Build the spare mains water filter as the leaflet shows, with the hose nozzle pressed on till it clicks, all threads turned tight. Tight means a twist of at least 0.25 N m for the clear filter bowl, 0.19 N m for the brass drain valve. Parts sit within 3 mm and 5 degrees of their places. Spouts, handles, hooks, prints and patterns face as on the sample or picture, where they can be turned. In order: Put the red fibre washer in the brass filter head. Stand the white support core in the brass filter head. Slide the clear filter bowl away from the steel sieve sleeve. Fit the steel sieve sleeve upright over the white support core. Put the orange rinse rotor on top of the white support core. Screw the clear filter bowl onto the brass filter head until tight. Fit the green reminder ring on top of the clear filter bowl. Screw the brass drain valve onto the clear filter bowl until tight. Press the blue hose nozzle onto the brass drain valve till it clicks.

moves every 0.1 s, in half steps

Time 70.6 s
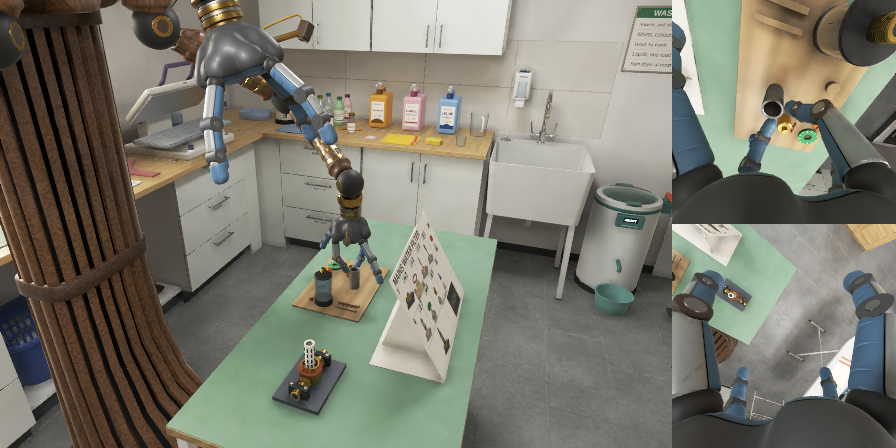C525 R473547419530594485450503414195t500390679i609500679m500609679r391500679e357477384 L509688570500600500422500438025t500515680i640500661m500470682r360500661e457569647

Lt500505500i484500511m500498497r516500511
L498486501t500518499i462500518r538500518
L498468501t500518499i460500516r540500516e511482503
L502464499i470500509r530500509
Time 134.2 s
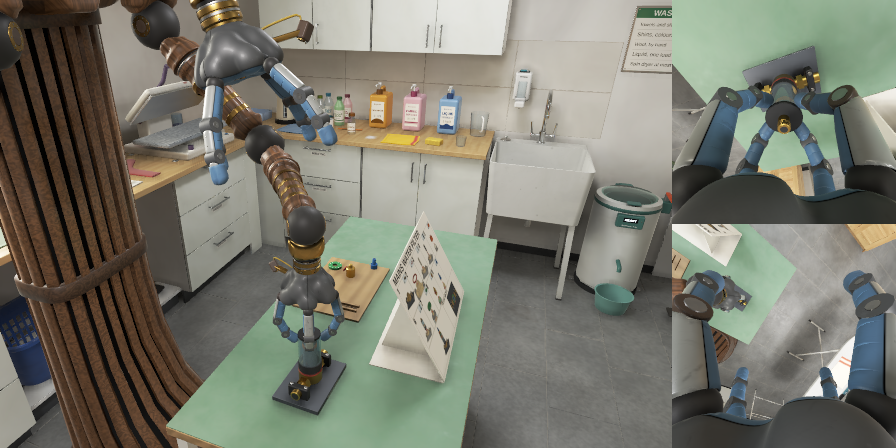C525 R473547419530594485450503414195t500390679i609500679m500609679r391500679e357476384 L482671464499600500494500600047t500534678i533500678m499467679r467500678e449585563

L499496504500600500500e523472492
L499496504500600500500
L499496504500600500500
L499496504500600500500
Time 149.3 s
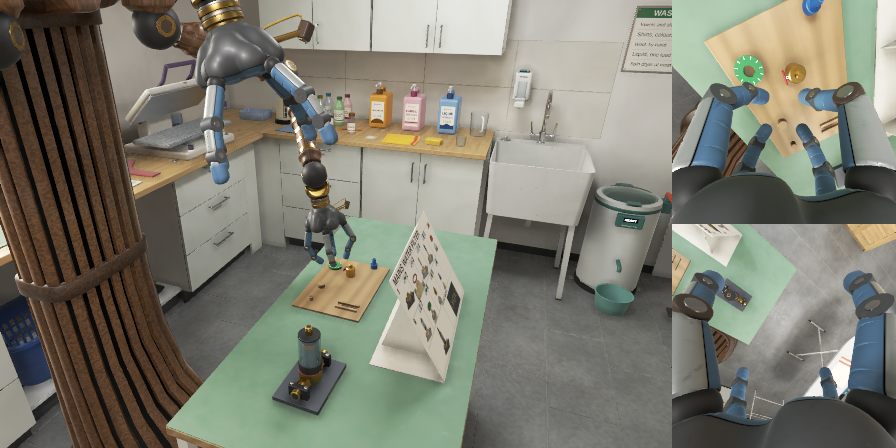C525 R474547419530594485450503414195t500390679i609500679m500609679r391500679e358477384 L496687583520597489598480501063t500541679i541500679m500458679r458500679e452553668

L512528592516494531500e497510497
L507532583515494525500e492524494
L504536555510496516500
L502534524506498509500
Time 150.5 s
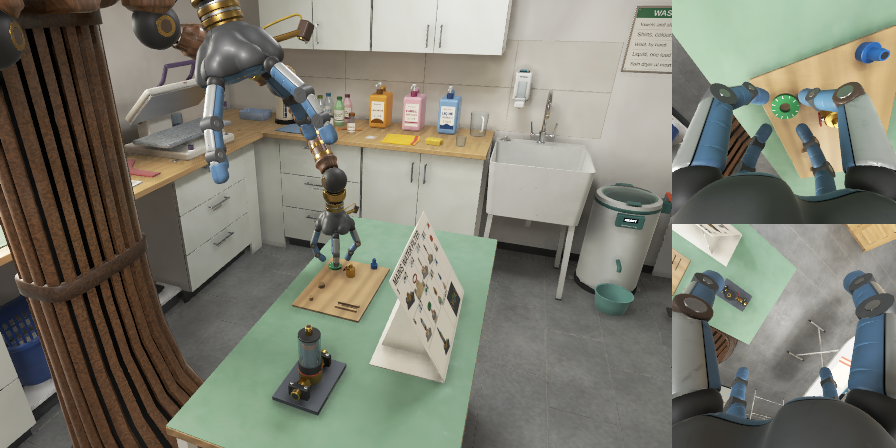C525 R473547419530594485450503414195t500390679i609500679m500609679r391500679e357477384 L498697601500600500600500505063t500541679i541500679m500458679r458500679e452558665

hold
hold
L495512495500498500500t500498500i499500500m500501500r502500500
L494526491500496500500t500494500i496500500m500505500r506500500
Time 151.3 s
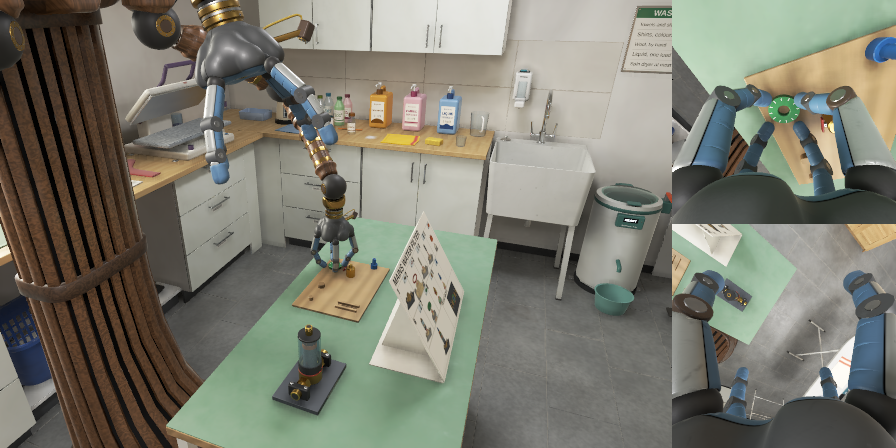C525 R473547419530594485450503414195t500390679i609500679m500609679r391500679e357477384 L497702599500600500600500507049t500533679i536500679m500465679r466500679e451562663

Li495500500
Lt500497499i496500499m500504499r505500498
L498496501t500500499i498500500m500501500r500500499
L498492501t500501500r499500500
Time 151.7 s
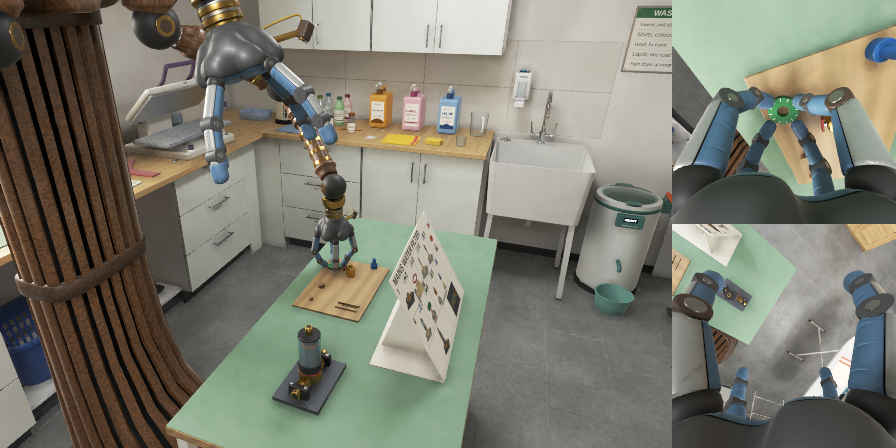C525 R473547419530594485450503414195t500390679i609500679m500609679r391500679e357477384 L497701599500600500600500507043t500531678i532500678m500468679r470500678e451562663

hold
hold
hold
Lt500494500i495500500m500505500r505500500
Lt500489500i490500500m500510500r510500500
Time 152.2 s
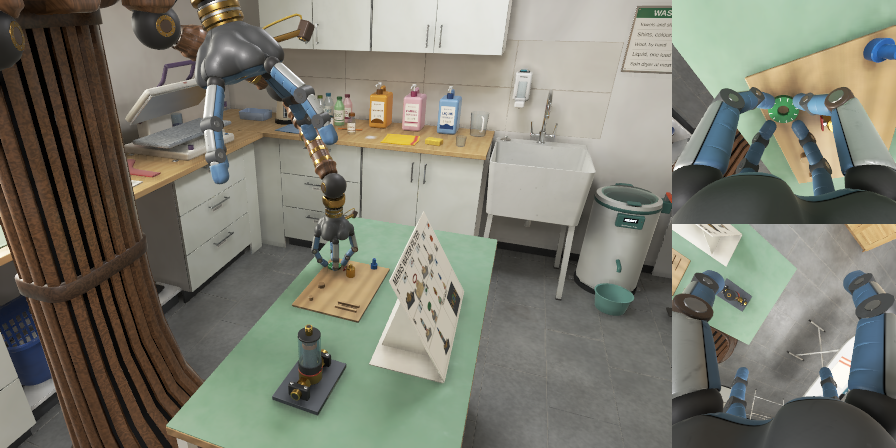C525 R473547419530594485450503414195t500390679i609500679m500609679r391500679e357477384 L497701599500600500600500507040t500529679i530500679m500470679r470500679e451561663

Lt500496498i494500498m500506498r506500498
Lt500499500i499500500m500502500r502500500
Lt500497500i499500500r500501500
Lt500493498i492500497m500508497r508500497
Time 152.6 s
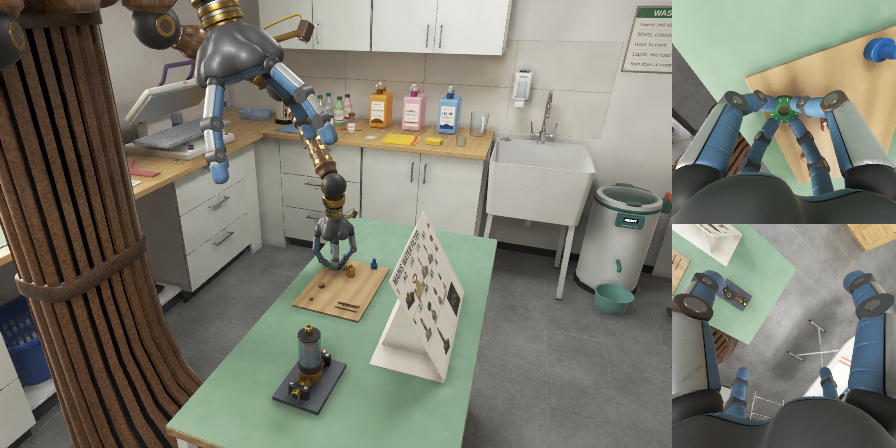C525 R473547419530594485450503414195t500390679i609500679m500609679r391500679e357477384 L497701599500600500600500507032t500526679i526500678m500474679r474500679e451561663

Lt500487494i482500491m500518491r518500491
Lt500485491i477500487m500524487r524500487
hold
Lm501522488
hold
Lt500486492
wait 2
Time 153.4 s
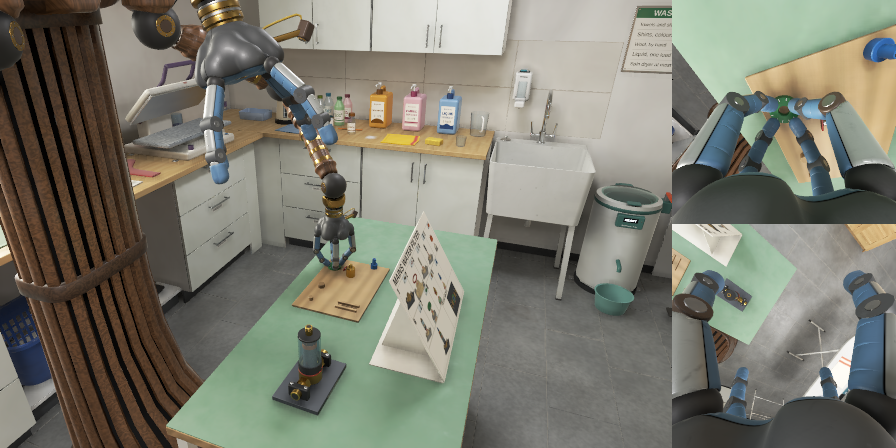C525 R473547419530594485450503414195t500390679i609500679m500609679r391500679e357477384 L497701599500600500600500507026t500522678i524500678m499476678r476501678e451561663

L498488499
L498466499500498500500
L497446480500496500500
L493438450500494500500
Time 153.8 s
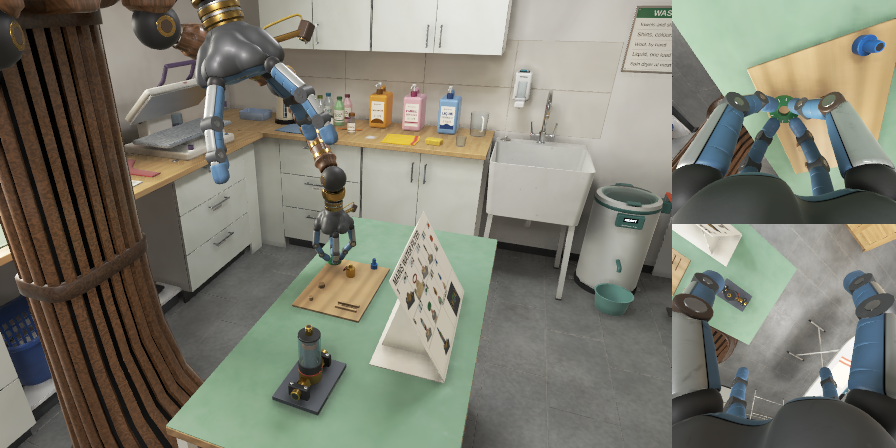C525 R473547419530594485450503414195t500390679i609500679m500609679r391500679e357477384 L497693596500600500600500509026t500522678i524499678m499476678r476501678e452558665

L489444420500492500500
L487458404500490500500
L487466398500488500500e537508443
L487470398500488500500
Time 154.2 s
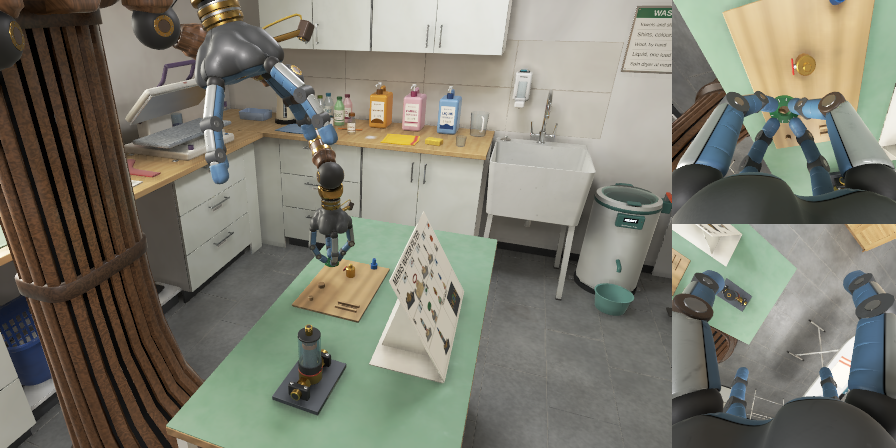C525 R473547419530594485450503414195t500390679i609500679m500609679r391500679e358477384 L495685578500600500599500516026t500522678i524499678m499476678r476501678e458557658

L487470398500486500500
L486468398498486501500
L486468398498486501500
L486470400500486500500
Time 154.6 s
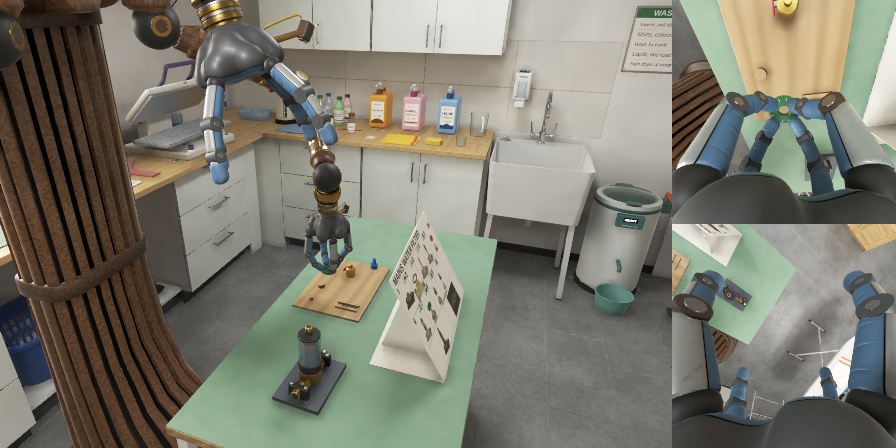C525 R473547419530594485450503414195t500390679i609500679m500609679r391500679e357476384 L492677553500600500596500528026t500522678i524499678m499476678r476501678e463560645

L486470400500484500500e529510420
L488468400500484500500
L487468398500486500500
L486470398500486500500
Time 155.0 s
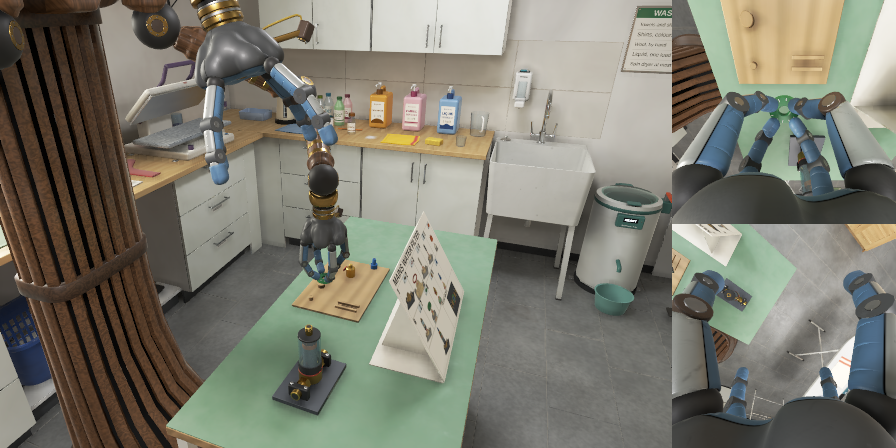C525 R473547419530594485450503414195t500390679i609500679m500609679r391500679e357476384 L490671530500600501592500539026t500522678i524499678m499476678r476501678e469562628

L486470400498484499500
L486468400498484499500e516502413
L486468400499484498500e515496407
L486468400500486500500e510498404
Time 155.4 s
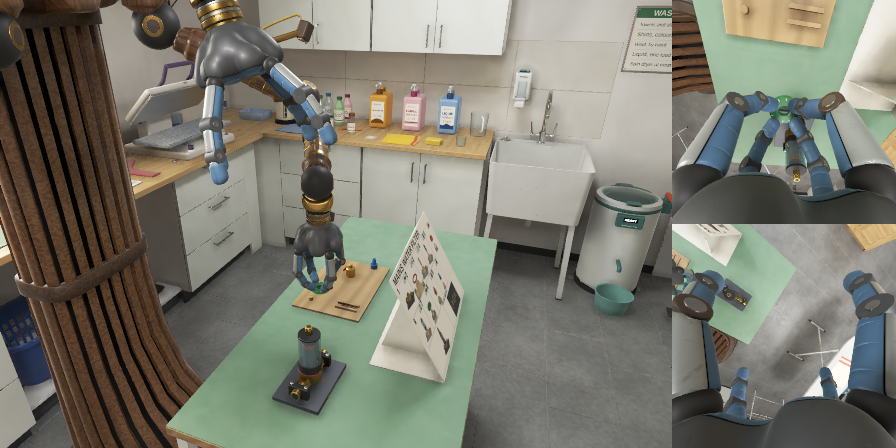C525 R473547419530594485450503414195t500390679i609500679m500609679r391500679e357476384 L487665511500600500587500549026t500522678i524499678m499476678r476501678e472563609

L488468402498486501500e506496405
L488468400498486499500
L488468400498488499500
L487468402498490499500
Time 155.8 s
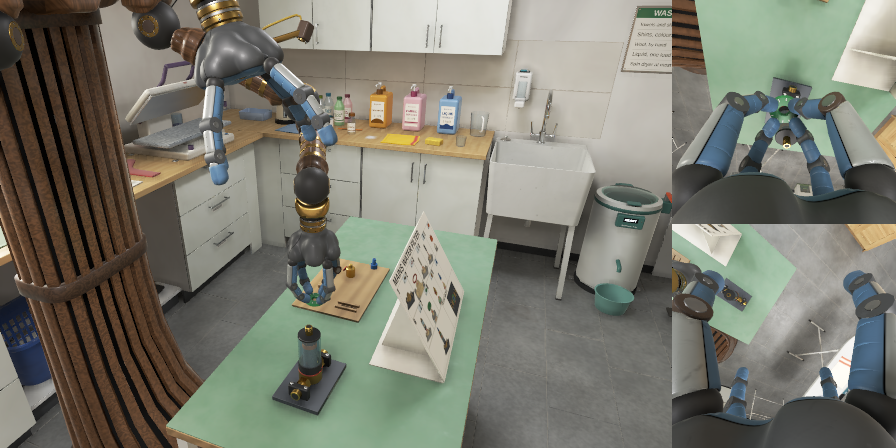C525 R473547419530594485450503414195t500390679i609500679m500609679r391500679e357476384 L485658485500600500581500558026t500522678i524500678m499476678r476501678e473562589

L487468404499490498500e491482397
L487470404499490498500e486478394
L489484420498492499500e482488410
L491512451
